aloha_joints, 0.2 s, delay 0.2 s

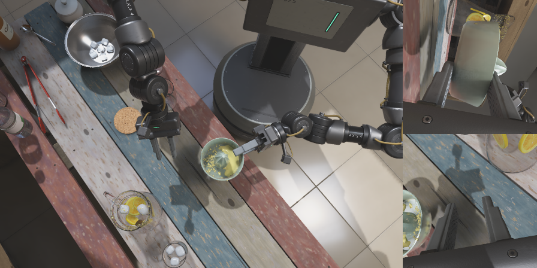R joints -41 136 36 108 -28 4 -43, 630 -294 144, 59 31 -74, 33 -93 -12, 32. L joints 64 20 -93 112 25 -37 -34, 564 -101 77, 65 -76 1, 0 2 100, 42. Torso joints 574. Camera 787 -155 1073, -25 -6 -97, -25 97 0
[1.117, 0.349, -1.615, 1.949, 0.434, -0.641, -0.598, 0.38, -0.714, 2.374, 0.637, 1.893, -0.494, 0.067, -0.743, 0.29, 0.574]

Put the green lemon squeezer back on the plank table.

[1.104, 0.352, -1.621, 1.945, 0.453, -0.627, -0.621, 0.29, -0.805, 2.511, 0.794, 1.915, -0.609, 0.154, -0.550, 0.29, 0.573]
